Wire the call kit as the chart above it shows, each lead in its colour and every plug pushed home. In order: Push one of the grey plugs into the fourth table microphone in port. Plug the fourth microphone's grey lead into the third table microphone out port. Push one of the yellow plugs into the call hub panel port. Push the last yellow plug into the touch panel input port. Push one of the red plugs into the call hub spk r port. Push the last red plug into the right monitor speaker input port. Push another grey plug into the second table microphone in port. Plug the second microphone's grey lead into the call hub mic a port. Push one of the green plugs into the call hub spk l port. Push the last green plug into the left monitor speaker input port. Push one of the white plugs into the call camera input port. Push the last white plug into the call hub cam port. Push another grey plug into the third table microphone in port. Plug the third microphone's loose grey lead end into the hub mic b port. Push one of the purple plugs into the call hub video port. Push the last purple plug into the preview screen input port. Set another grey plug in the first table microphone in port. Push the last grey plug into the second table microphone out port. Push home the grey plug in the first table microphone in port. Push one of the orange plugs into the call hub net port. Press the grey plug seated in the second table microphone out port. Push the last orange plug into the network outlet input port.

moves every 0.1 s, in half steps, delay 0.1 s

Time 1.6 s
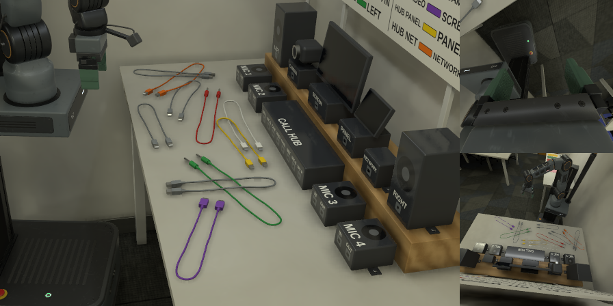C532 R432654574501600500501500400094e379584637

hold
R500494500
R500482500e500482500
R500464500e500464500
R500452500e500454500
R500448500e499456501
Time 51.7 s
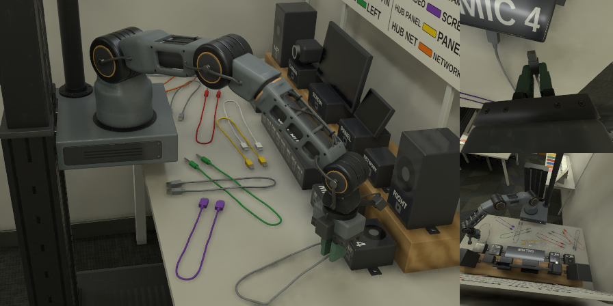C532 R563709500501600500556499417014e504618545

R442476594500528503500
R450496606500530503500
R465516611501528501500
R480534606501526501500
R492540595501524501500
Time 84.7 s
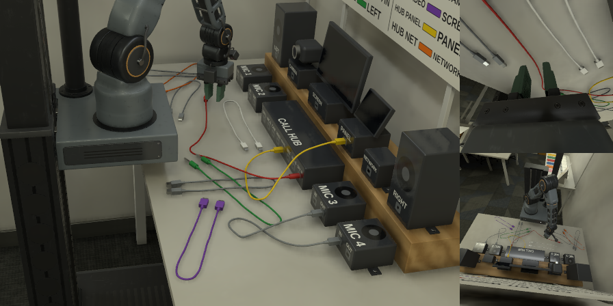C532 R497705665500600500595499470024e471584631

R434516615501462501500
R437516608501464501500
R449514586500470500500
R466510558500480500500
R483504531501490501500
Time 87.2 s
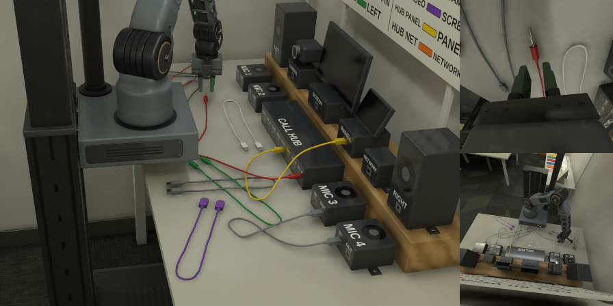C532 R493718694500600500600500505024e479598652

R500540497
R500522500
hold
hold
R500498500500500500476
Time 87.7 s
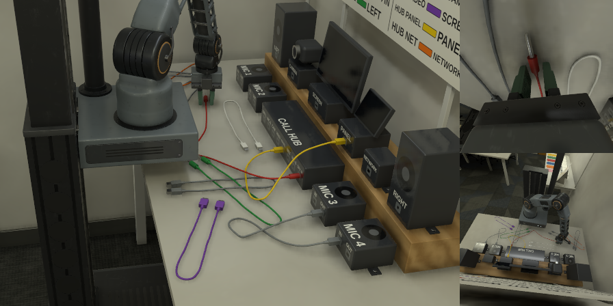C532 R493726694500600500600500506024e480602655

hold
hold
hold
hold
hold
hold
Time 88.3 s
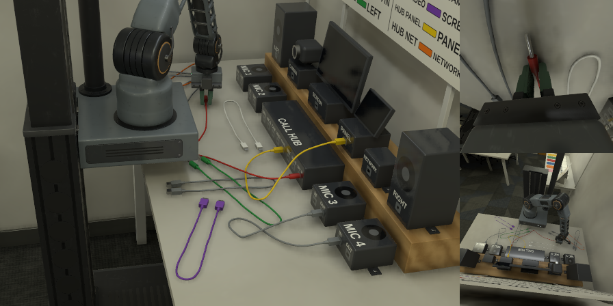C532 R493725694500600500600500506012e480602655

hold
R500478500
R501452499
R505432491500502500500
R513430480500504500500
R536442454500512500500
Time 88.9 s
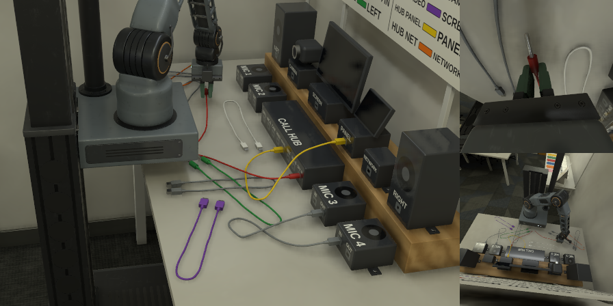C532 R494713692500600500600500504012e478593648

R557458425500518500500
R572466406500522500500
R576466398500524500500
R577466394500524500500
R575470393499524499500
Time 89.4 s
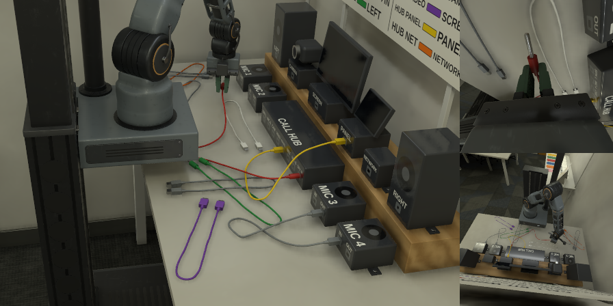C532 R510704671500600501599500487012e485582631

R572474390499526499500
R569478387499526499500
R566482385497526500500
R563486382497526500500
R558490380499526499500
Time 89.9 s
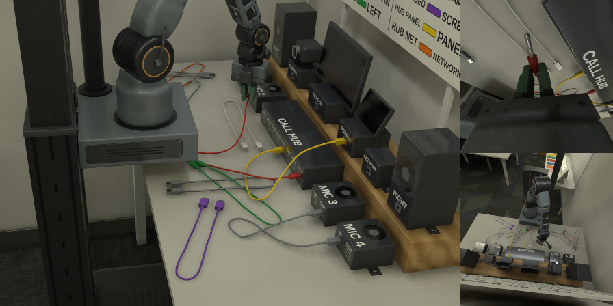C532 R528698642500600501594500465012e491577614

R555494377500528500500
R553498376500528500500
R556498375497528500500
R553498376497526500500
R553498376499526499500
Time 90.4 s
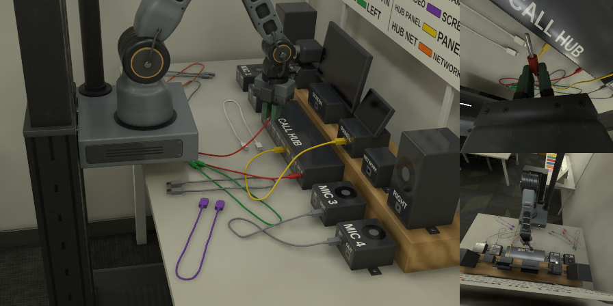C532 R544696607500600501581501441012e496577599

R553498376499528499500
R555498374499528499500
R555500374497528500500
R555500374497526500500
R553500376500526500500
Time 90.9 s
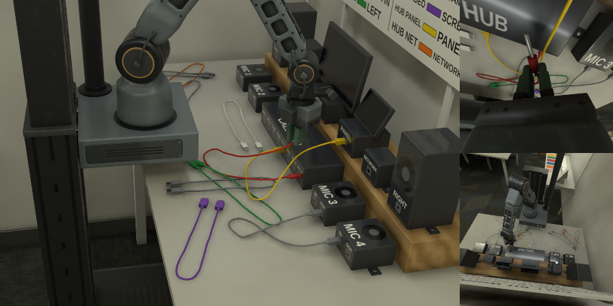C532 R556696578500600501566500425012e503582584

R553498373500528500500
R553498373499528499500
R555500374497528500500
R553500376497526500500
R553500376499528499500
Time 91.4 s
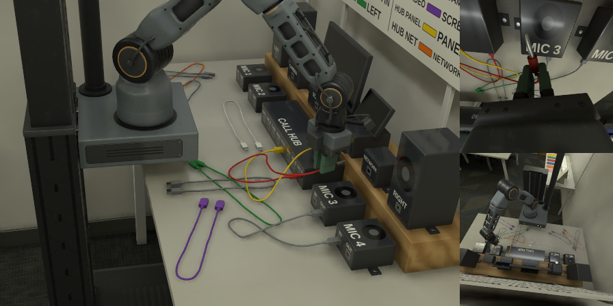C532 R570695546500600501546501411012e511593569

R551498379499528499500
R549498386499526499500
R541500407499520499500
R528502436500512500500
R514500467500506500500
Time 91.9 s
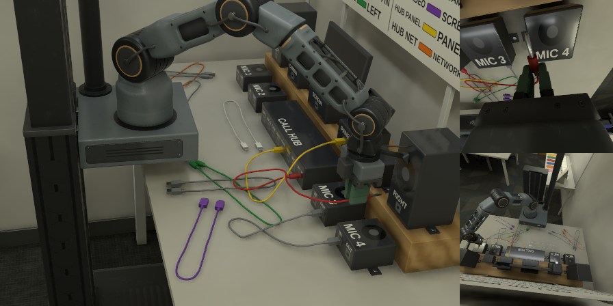C532 R581695518501600501526500403012e517608556

hold
hold
hold
hold
hold
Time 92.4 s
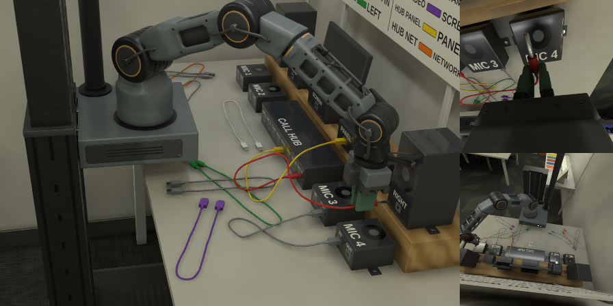C532 R582695515501600501524500403012e517610555

hold
R501502501
R510514504
R520524505497502500500
R527524506
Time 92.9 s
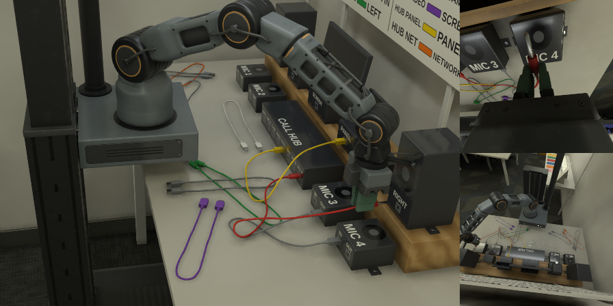C532 R584697516501600501524500403012e518612555

R526514507
R522504506
R516502503
R514500502
R513500504
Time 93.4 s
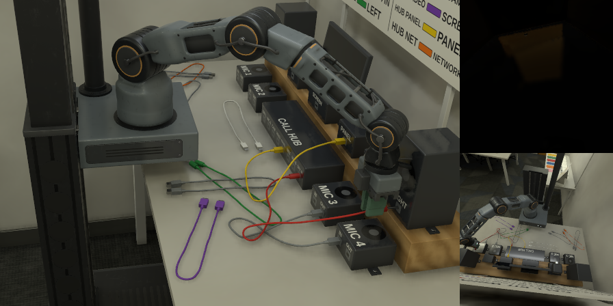C532 R590699517501600499524499403012e521618556

hold
hold
hold
R509500502502498489500
R516502503507498477500
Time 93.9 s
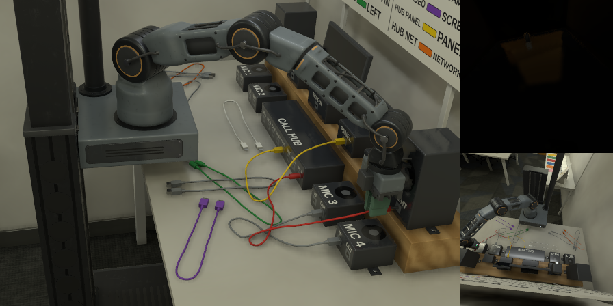C532 R591700517503600500524499403012e521618556

R517502505508500470500
R520500505507500468500
R524500506504500474500
R530500508503500484500
R534498510
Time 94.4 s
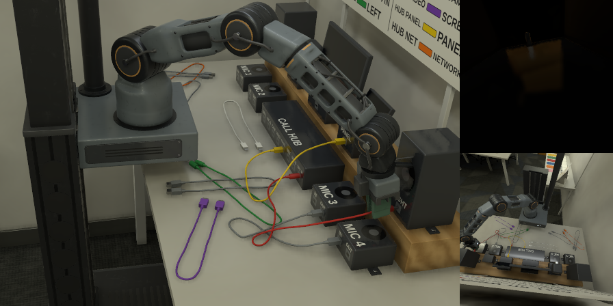C532 R593700518522598505524500403013e519614555

R537500509
R533500508
hold
hold
R510498504
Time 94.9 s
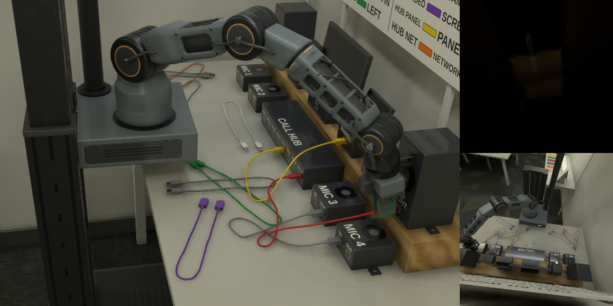C532 R596700518523597506524500403012e520616555

R504498501498500496511
R503498503
R503498503
hold
hold
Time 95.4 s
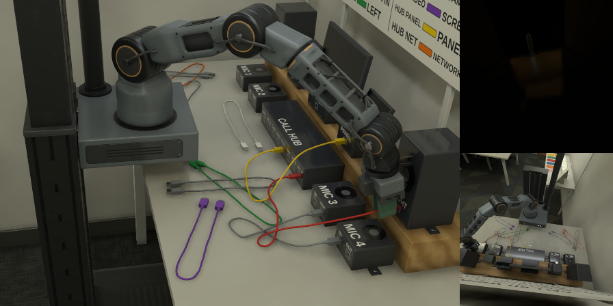C532 R597700519524597505524499403023e519614555

R503500500
R499496499
R488482495
R473466494501502501500
R456458495501508501500
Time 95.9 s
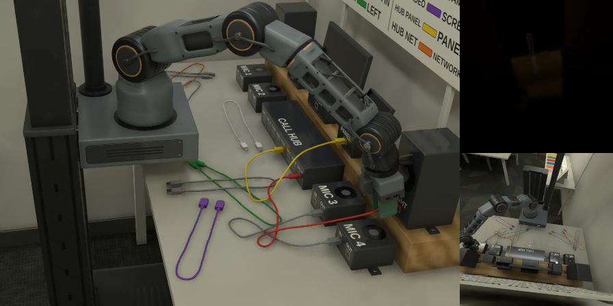C532 R594696518524597505523500403023e517611555

R446464500500520503503
R444482514499544504500
R448500534499566504500
R449508548500582506500
R445510552502590507500
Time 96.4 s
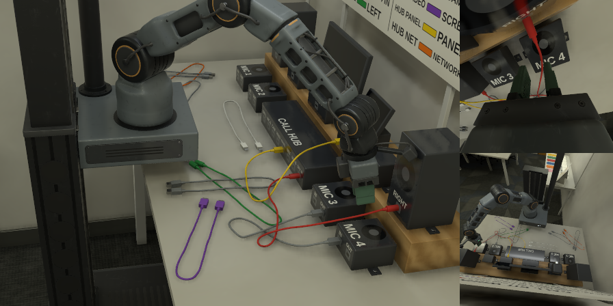C532 R581693522522597497487500401026e510596561

R442512553503596508500
R440512551505596507500
R440512551504596504500
R440512554504598504500
R439512555507598504500
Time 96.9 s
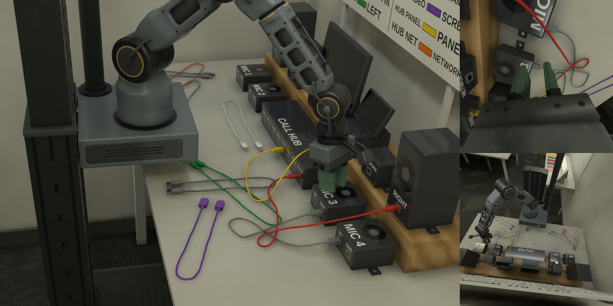C532 R566696536509599486417500445026e506588570

R440512554509596502500
R440512554508596500500
R442514555507596498500
R443518557507596498500
R443522557508596497500
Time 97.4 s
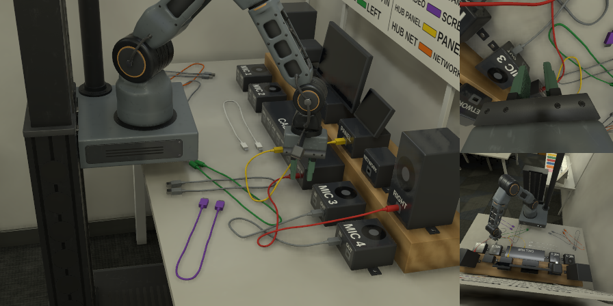C532 R549700552497600492407501536026e502583575

R443526557507596495500
R445528555505596494500
R447530552505590494500
R453530546504582496500
R464522534501562496500
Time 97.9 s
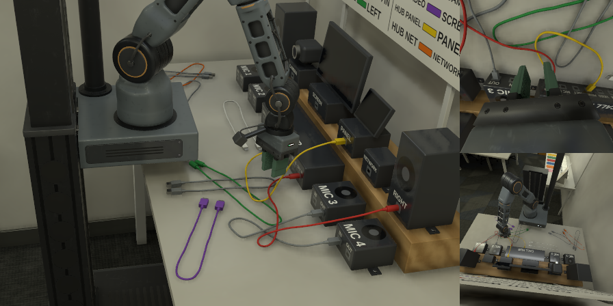C532 R535707565499600499463500593026e501581578

R476516524500540497500
R489508512501520499500
R497502503
R500500500500502500500
hold
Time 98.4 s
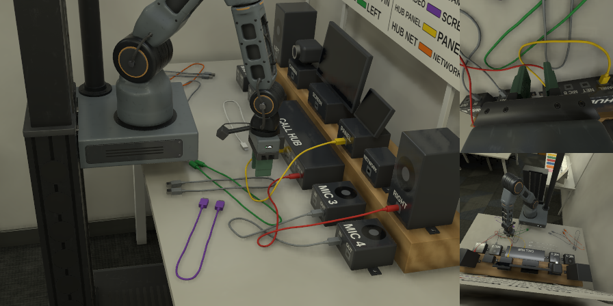C532 R532709568500600499482501598026e501581579

R500500500
B500500499
B497500492
B491500479
B485501463
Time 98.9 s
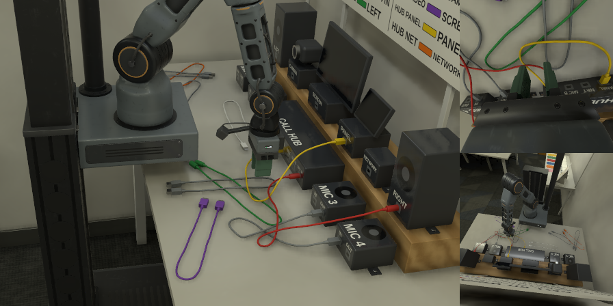C532 R531710567500600499483501599026e499581577

R497498497 B479501449
B475501438
R499500499 B471502431
B470502425
B469502425
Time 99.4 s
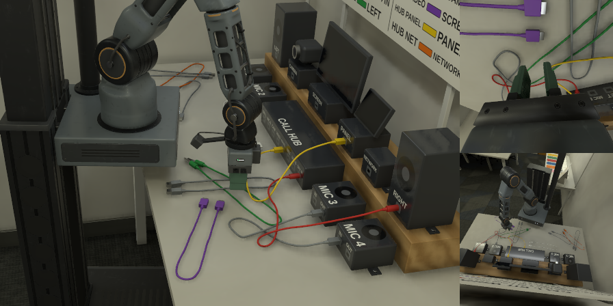C532 R511709548500600499504501600026e482581563

B470502428
B472502433
B476502442
B480501454
B486501468
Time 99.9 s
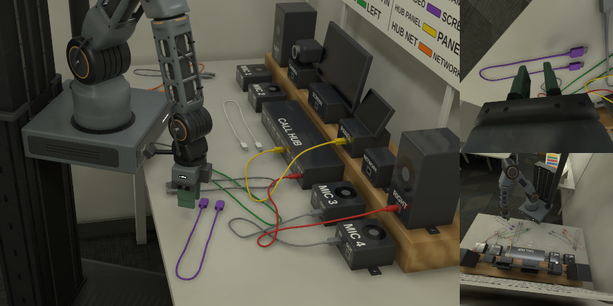C532 R483709530500600500530501596026e461581554

R501500501 B493500483
R504500501 B497500497
B496500512
B492500528
B488500543
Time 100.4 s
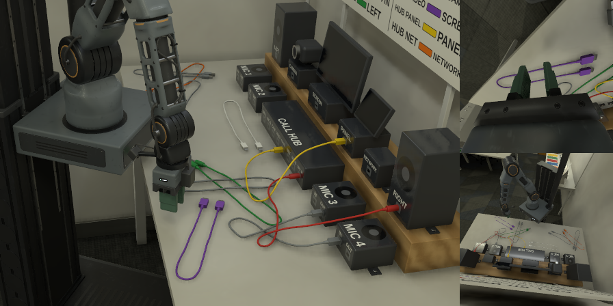C532 R480709531499600500531501595026e458581555

R500500503 B484500555
B481499565
B479499573
B478499577
B477499578
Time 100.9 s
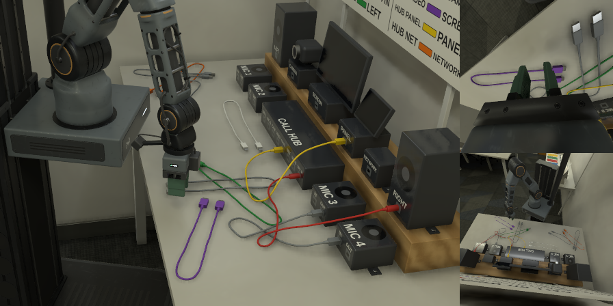C532 R482709549500600499509501600026e455581568

B477498579
B479498574
B481499566
B484499554
B488499542
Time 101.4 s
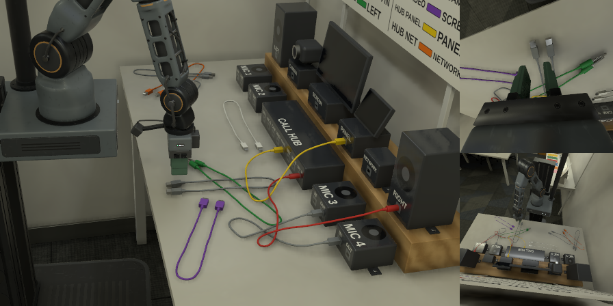C532 R480709570500600499484501599026e450581581

R501500499 B492499528
B496500513
R500500497
hold
hold
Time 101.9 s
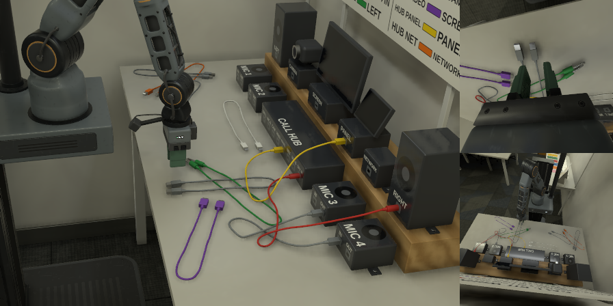C532 R479709575500600499477501597026e448581584

hold
hold
R506518500500502500497
R511538499501504499500
R514556499
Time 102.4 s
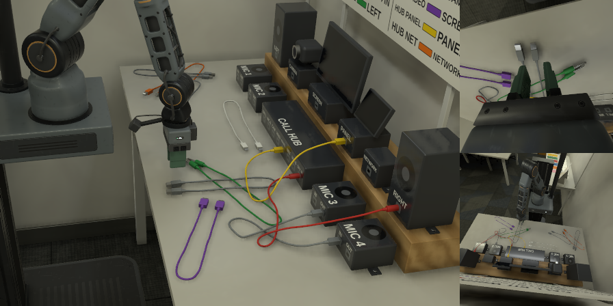C532 R479712575500600499478501597026e451584583

R513562498
R508554500500502500500
R503540500
R500520500
hold
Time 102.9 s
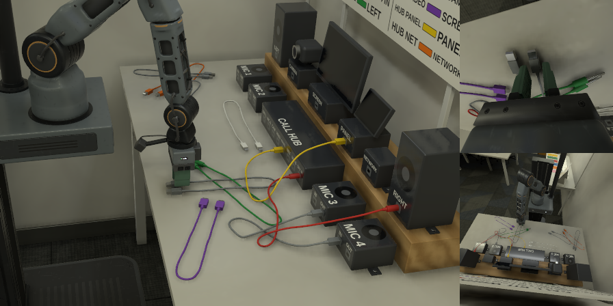C532 R482725575500600500480500598023e461593580

R500500500
R500500500500500500476
hold
hold
hold
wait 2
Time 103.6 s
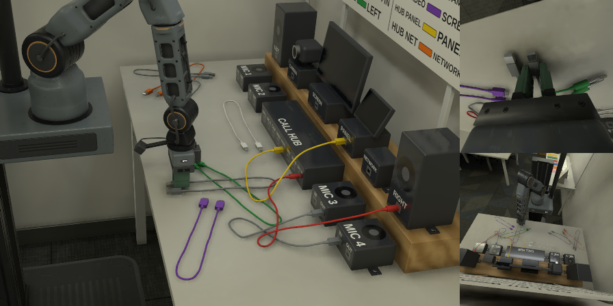C532 R482725575500600500479500598014e461593580

hold
hold
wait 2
R500478500
R499456501
R500436506500496500500
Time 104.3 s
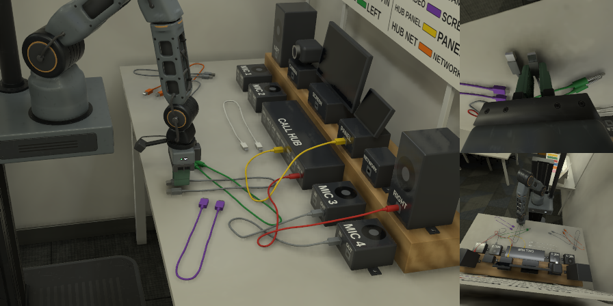C532 R481719575500600500479500598014e458590581

R502432513500488500500
R506442535500470500500
R509458562500452503500
R514462588500432503500
R515458605500416503500
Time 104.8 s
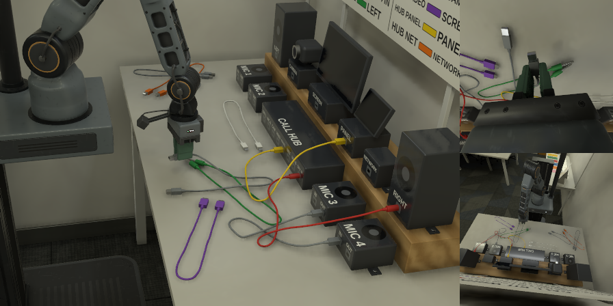C532 R484707587499600499448500586014e448580591

R516454614499408501500
R517454618499406501500
R519456619501406501500
R520460618501406501500
R526470620500406500500
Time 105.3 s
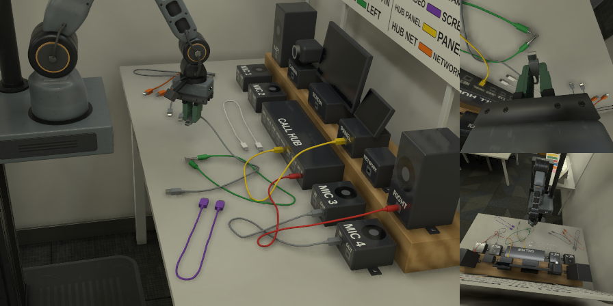C532 R488694621500600497400500510014e440576606

R529486623499406501500
R533504624499406501500
R537518623500406500500
R540532617500410500500
R541542613500414500500
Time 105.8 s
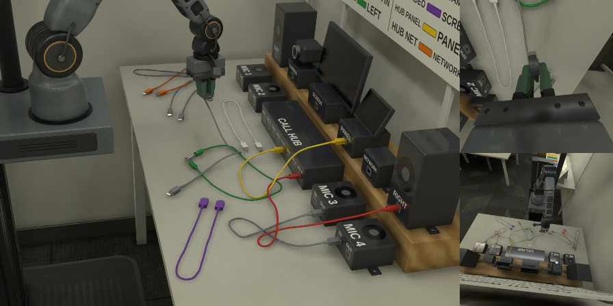C532 R497697652502600496426499433014e446584621

R547548615501416499500
R544552612501416499500
R544552612503416497500
R542552611503418497500
R539548603501424499500
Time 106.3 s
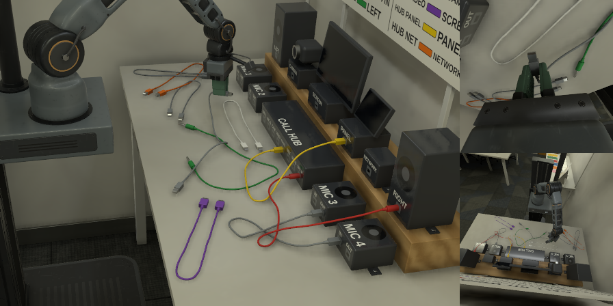C532 R506709678505600499484500401014e455603638

R536542589501434499500
R527532565501452499500
R518522543501468499500
R511510521501484499500
hold
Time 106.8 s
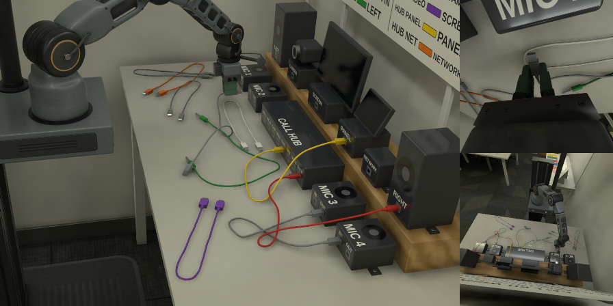C532 R512716694506600501524500403014e458618646

hold
hold
R514516502
R527530506
R533526505
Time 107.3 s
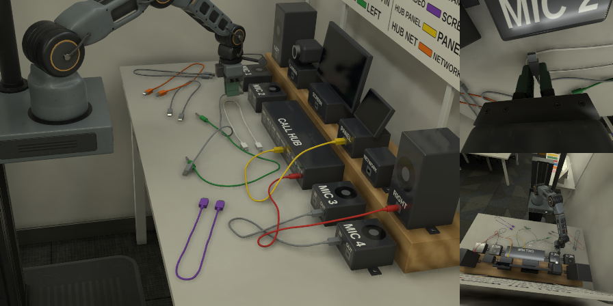C532 R515719694506600501524500403014e460623646

R529510507
R523500505
R517502505
R511500502
hold
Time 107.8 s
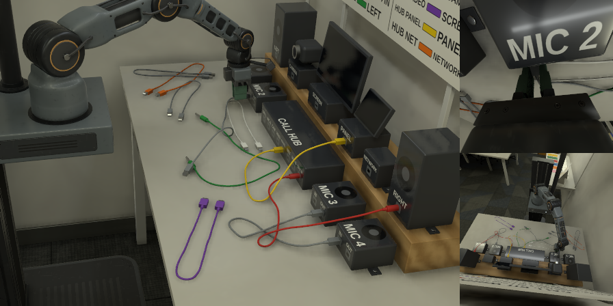C532 R520720696506600501524500403014e462629646

hold
hold
R511502502503500497500
R519504503503500494500
R523504505502500491500
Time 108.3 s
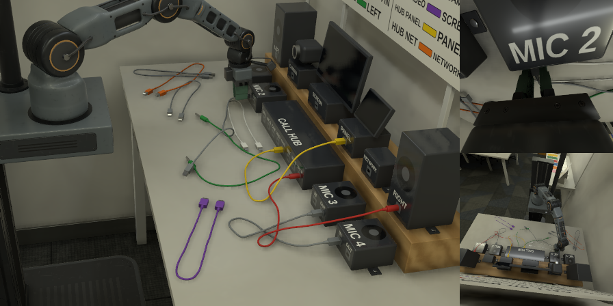C532 R521720696507600502524500403014e462630646

R524504506
R526502507500500503500
R526498507498500514500
R522498506498500511500
R517500505
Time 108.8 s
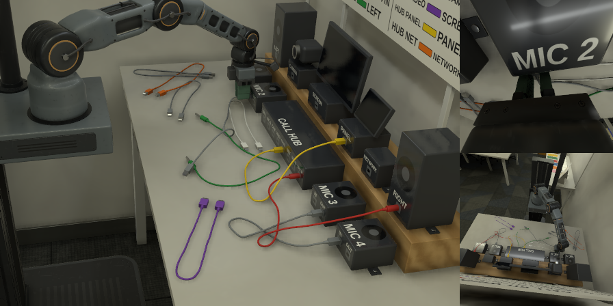C532 R522720696500600500524500403014e463637646

hold
hold
R510502504504500493500
R503504500504500487511
R500502500505500488500
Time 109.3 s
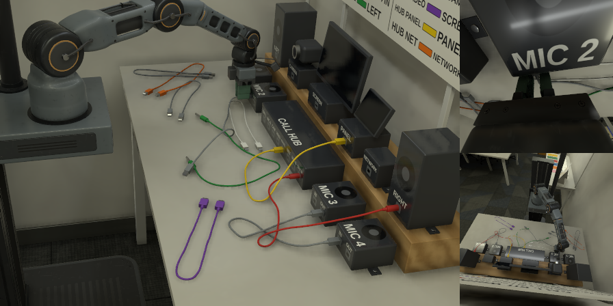C532 R522720696504600501524500403014e463634646

R501502499503500494500
R501500499
R500500500
hold
R499496501
